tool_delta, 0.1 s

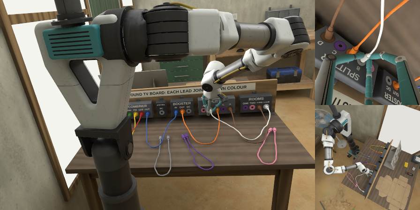R 220 553 1119, 1 88 47, -100 5 -7, 9, tips 0 -14 198, 8 7 198, -2 7 197. Base. Camera 616, -5 40 92, 99 11 0

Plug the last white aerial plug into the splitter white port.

R490500501502500503517t500525490i471482484m521482487 B500500500
